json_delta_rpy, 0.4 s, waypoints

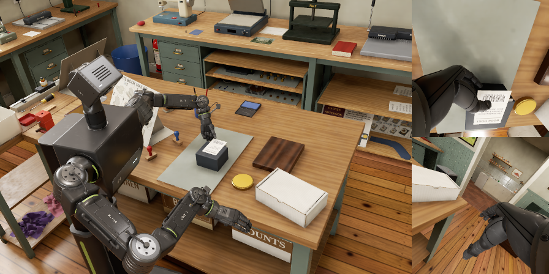R 518 39 117, 25 21 -94, 97 2 26, 79, tips 13 -6 105, 18 85 106, 3 85 105, -10 85 103, -24 85 88. L 252 551 87, 61 -73 -31, 20 -24 95, 21, tips 13 -16 104, 13 -62 105, 5 -36 63, -8 -34 56, -18 -33 50. Base. Camera 789 -812 1155, -32 75 -58, 94 34 -7

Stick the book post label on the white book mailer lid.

{"right": {"position": {"x": 0.1, "y": 0.2, "z": -0.1}, "thumb": {"thumb_x": 0.1, "thumb_y": -0.1, "thumb_z": 0.1}, "index": {"index_x": 0.0, "index_y": -0.6, "index_z": -0.1}, "middle": {"middle_x": 0.0, "middle_y": 0.2, "middle_z": 0.0}, "ring": {"ring_x": 0.0, "ring_y": 0.2, "ring_z": 0.0}, "little": {"little_x": -0.1, "little_y": 0.1, "little_z": 0.1}}, "left": {"position": {"x": 1.8, "y": -4.6, "z": -0.2}, "rotation": {"roll": -0.1, "pitch": 0.0, "yaw": 0.0}, "grip": 0.24, "thumb": {"thumb_x": 0.0, "thumb_y": -2.9, "thumb_z": 0.0}, "index": {"index_x": -0.1, "index_y": 1.9, "index_z": 0.0}, "middle": {"middle_x": 0.0, "middle_y": 0.0, "middle_z": 0.3}, "ring": {"ring_x": 0.0, "ring_y": 0.0, "ring_z": 0.1}, "little": {"little_x": 0.2, "little_y": 0.0, "little_z": 0.1}}, "base": {"forward": 0.0, "left": 0.1, "turn_left": 0.0}}
